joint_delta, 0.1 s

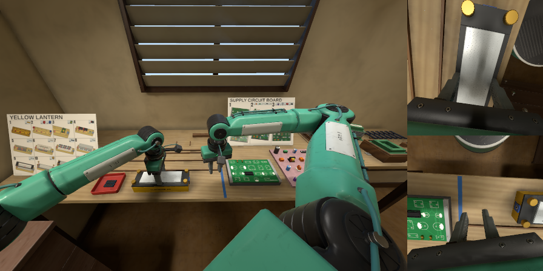R joints 108 75 -107 133 94 -88 -99, 406 -331 106, 0 0 -100, 40 92 0, 27. L joints 84 -2 -87 79 -96 92 135, 552 -146 60, 0 0 -100, -81 59 -1, 57. Torso joints 507. Base. Camera 125 -56 547, 66 -50 -56, -61 -80 0

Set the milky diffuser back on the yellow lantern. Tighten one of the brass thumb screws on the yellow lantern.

L498501499501499499501495 B500500500
